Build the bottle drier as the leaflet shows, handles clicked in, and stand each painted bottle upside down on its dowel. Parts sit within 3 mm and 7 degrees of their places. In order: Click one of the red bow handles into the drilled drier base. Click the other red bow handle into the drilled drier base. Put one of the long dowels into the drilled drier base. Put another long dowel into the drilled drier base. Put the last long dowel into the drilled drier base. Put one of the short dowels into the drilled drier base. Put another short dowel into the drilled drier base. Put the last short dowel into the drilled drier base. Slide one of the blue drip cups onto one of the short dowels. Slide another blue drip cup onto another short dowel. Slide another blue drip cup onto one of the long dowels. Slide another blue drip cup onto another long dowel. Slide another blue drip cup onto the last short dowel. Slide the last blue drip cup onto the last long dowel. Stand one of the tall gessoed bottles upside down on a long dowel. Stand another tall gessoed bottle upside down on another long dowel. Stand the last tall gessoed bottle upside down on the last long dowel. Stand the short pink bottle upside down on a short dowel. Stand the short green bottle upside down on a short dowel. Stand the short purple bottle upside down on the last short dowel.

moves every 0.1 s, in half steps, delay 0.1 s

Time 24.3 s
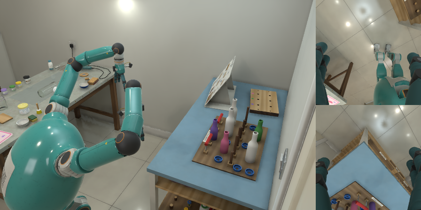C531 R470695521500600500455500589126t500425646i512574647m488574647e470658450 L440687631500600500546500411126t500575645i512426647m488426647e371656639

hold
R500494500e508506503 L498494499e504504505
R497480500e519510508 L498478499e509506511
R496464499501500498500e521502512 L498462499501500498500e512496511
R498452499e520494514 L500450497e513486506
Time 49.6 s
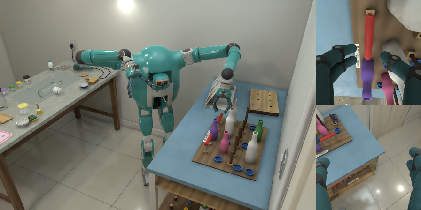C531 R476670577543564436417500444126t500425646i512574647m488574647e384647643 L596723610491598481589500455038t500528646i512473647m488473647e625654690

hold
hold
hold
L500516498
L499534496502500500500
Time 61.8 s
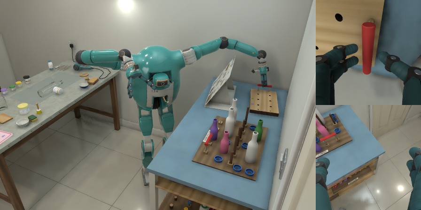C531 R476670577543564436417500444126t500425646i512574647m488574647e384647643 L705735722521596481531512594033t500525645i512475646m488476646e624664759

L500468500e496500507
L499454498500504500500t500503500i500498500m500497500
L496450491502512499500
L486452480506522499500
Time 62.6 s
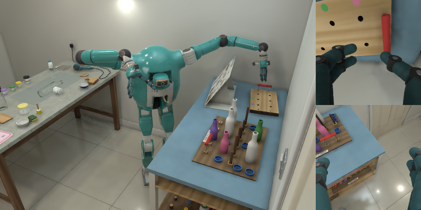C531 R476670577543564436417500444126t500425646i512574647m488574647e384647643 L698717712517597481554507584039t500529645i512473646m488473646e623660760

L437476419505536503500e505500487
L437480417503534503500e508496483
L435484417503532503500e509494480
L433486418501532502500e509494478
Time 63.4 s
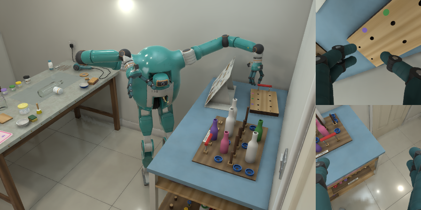C531 R476670577543564436417500444126t500425646i512574647m488574647e384647643 L669709676506598481589504546039t500529645i512473646m488473646e627658751

L428488421500530500500e512490460
L428488423500532500500e513492452
L428490423500532500500
L426486421498532500500
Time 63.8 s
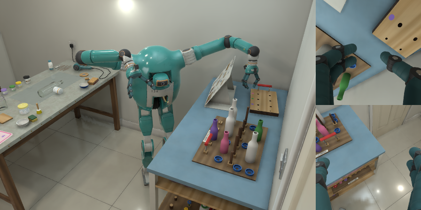C531 R476670577543564436417500444126t500425646i512574647m488574647e384647643 L655707661502598481596503527039t500529645i512473646m488472646e629656742

L425490425499534498500
L427490425499536498500
L429488428499536498500
L435488435498534500500
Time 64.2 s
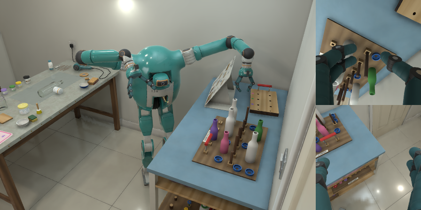C531 R476670577543564436417500444126t500425646i512574647m488574647e384647643 L637704642498598480600501498039t500529645i512473646m488472646e631653729

L449490447498532500500
L464494463498526500500
L475494474498520500500
L475492474498512500500
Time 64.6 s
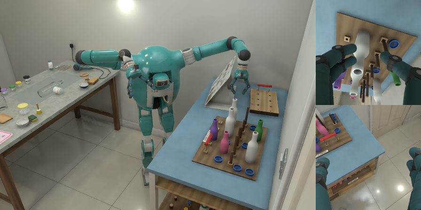C531 R476670577543564436417500444126t500425646i512574647m488574647e384647643 L627702632495598480597500476039t500529645i512473646m488472646e631651718

L467490465
L456486451
L445482436
L440480430e478480427
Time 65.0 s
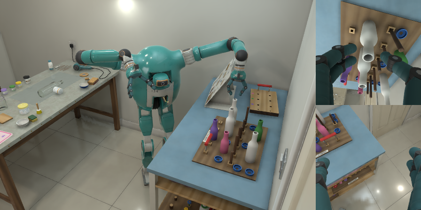C531 R476670577543564436417500444126t500425646i512574647m488574647e384647643 L618699623494598480596500472039t500529645i512473646m488472646e630650710

L445482438e476480435
L454484450
L466492463
L479488475498502500500
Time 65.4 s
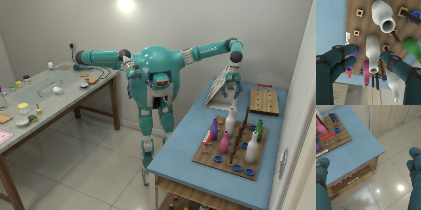C531 R476671577543564437417500444126t500425646i512574647m488574647e384647643 L607696610494598480596500472039t500529645i512473646m488472646e625647695

L492498490
hold
hold
L500500500
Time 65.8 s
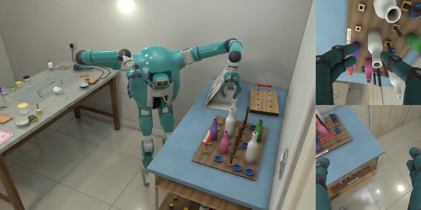C531 R476670577543564436417500444126t500425646i512574647m488574647e384647643 L605695608494598480596500471039t500529645i512473646m488472646e623646692

B503498498
B511492491
B523484482
B534476474
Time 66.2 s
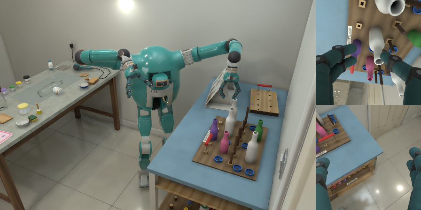C531 R473669575541564435416500446126t500425646i512574647m488574647e383647642 L602695603494598479595500470039t500529645i512473646m488472646e622646688

B541471468
B544469466
B542470467
B536474471
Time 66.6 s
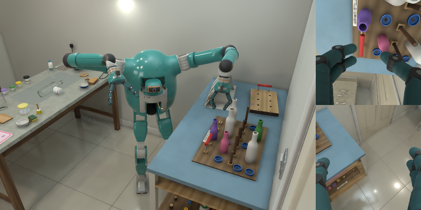C531 R450671556535564432411500454126t500425646i512574647m488574647e368647634 L581695571492598481592500461039t500529645i512473646m488472646e611646658

B528480478
B517488487
hold
hold
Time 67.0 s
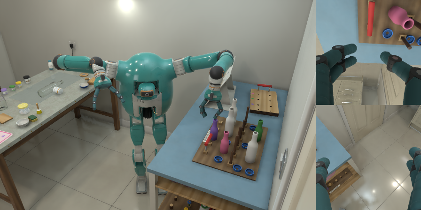C531 R434671546531564430409501459126t500425646i512574647m488574647e356647628 L567695554491598482589500455039t500529645i512473646m488472646e600646635

L509520511 B500500500
L508546506
L504572502
L508582508
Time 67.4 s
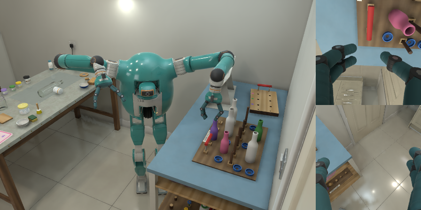C531 R435670547531564430409500460126t500425646i512574647m488574647e356647628 L569702556491598481589500455039t500529645i512473646m488472646e601648636

L509580513
L506570508
L500554502
L498538498
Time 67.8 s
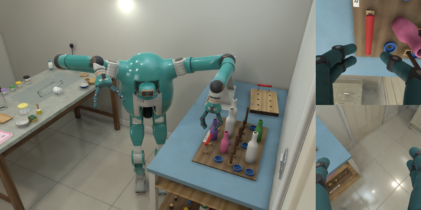C531 R435670548531564430409500460126t500425646i512574647m488574647e356647628 L570718557491598481589500455039t500529645i512473646m488472646e604653636

L498522498
L500510502
hold
hold
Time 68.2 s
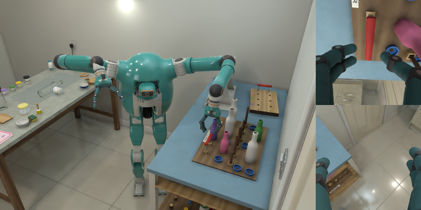C531 R435670547531564430409500460126t500425646i512574647m488574647e356647628 L570722557491598481589500455039t500529645i512473646m488472646e604655636

hold
L498518494
L497536490500500502500
L496546494e495510486
L498544498
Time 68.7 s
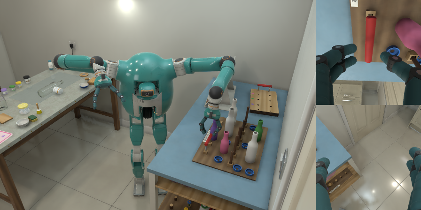C531 R435670547531564430409500460126t500425646i512574647m488574647e356647628 L569726556490598481589500455039t500529645i512473646m488472646e604656634

L500536500
L500528500t500497500i500504500m500503500
L500516500t500496500m500504500
L502504500i500504500
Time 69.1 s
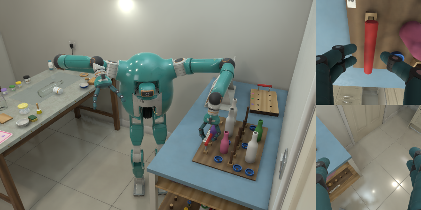C531 R435670547531564430409500460126t500425646i512574647m488574647e356647628 L569734555490598481589500455038t500528645i512474646m488473646e603658632

L504500498t500496500i500504500m500504500
Lt500496500i500504500m500504500
Li500504500m500504500
Lt500496500i500504500m500504500
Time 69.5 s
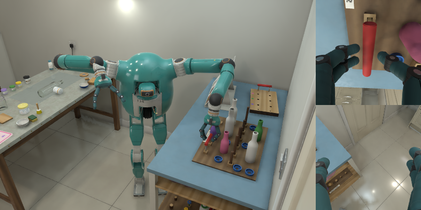C531 R435670547531564430409500460126t500425646i512574647m488574647e356647628 L570735555490598481589500455028t500523645i512479646m488478646e603659632

Li500504500m500504500
Lt500497500i500504500m500504500
Lt500496500i500504500m500504500
Li500504500m500504500
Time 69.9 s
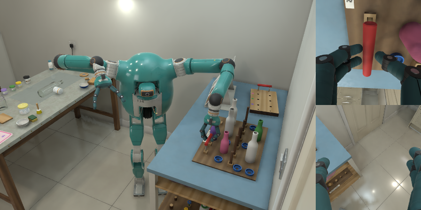C531 R435670547531564430409500460126t500425646i512574647m488574647e356647628 L570735555490598481589500455019t500519645i512483646m488482646e603659632

L500496500t500496500i500505500m500504500
L500482500t500502500i500499500m500504500
L500464500t500499500i500501500m500501500
L500456500t500488495i500509496m500508497
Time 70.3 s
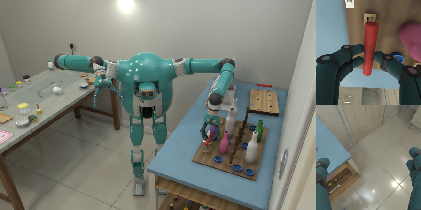C531 R435670547531564430409500460126t500425646i512574647m488574647e356647628 L570734555490598481589500455015t500518646i512485647m488486647e603658633

L502452500t500476489i500519492m500516493
L504436498502494500500t500471484i500524488m500522489
L506422498502488500500t500504505i500499503m500499503
L518410501498482504500t500508506i500496504m500496504
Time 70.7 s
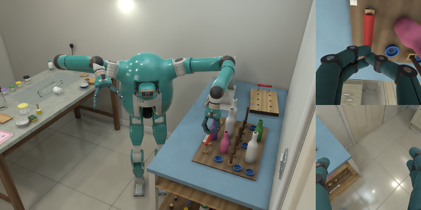C531 R435670547531564430409500460126t500425646i512574647m488574647e356647628 L570722555490598481590501457000t500502639i512497642m488497642e603655634

L536410506494476508500t500506506i500498504m500498504
L555418513489472511500t500500502i500502501m500502501e521480551
L569434518487472513500t500497501e524488564
L579448521485472517500t500490495i500508496m500509496e528498570
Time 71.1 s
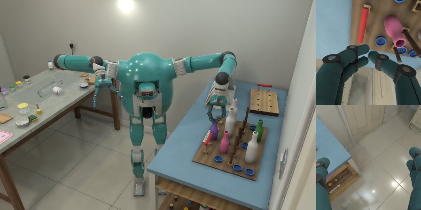C531 R435670547531564430409500460126t500425646i512574647m488574647e356647628 L577703557489596475596504473000t500508645i512494647m488494647e606650642

L587462525485472517500t500479488i500517491m500517491
L592470532485472517500t500477486i500519490m500519490
L596480538487474517500t500484491i500513494m500513494
L596486542489474517500t500492496i500507497m500507497
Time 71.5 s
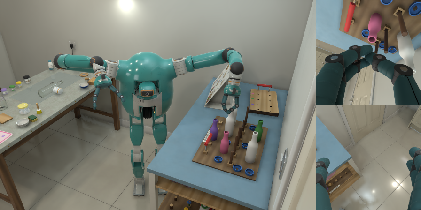C531 R435670547531564430409500459126t500425646i512574647m488574647e356647628 L596693562484591461599515493000t500502643i512499645m488499645e612651658

L593490546493474518500t500499499i500502500m500501500
L593492552495476516500t500502500i500499500m500499500
L589494555497476514500i500499500m500499500
L587496559501476512500
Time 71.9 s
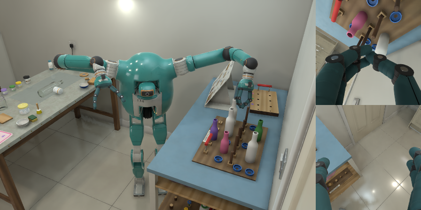C531 R435670547531564430409500459126t500425646i512574647m488574647e356647628 L617691572480585452596528510000t500505644i512498646m488497646e614653672

L583498561505476510500
L580498565508476508500e500510532
L576496569510476507500e500512528
L574496573512476505500
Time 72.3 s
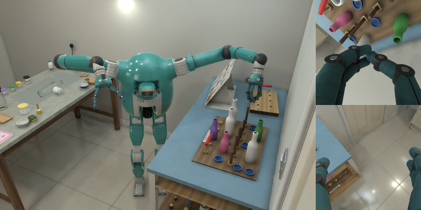C531 R435670547531564430409500459126t500425646i512574647m488574647e356647628 L635690586482585451589535528000t500505644i512497646m488497646e615655681

L570498574514476503500
L568500576516476501500
L565500578516476499500
L563504580518474497500
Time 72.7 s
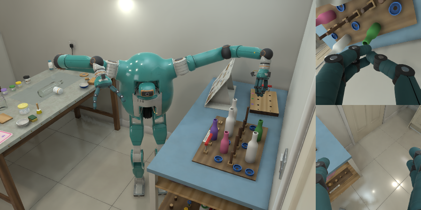C531 R435670547531564430409500460126t500425646i512574647m488574647e356647628 L651690603488589456581534547000t500505644i512497646m488497646e614656686

L561508580520472497500
L559512582520472495500
L557516582518472495500
L555524581518472493500e497504518
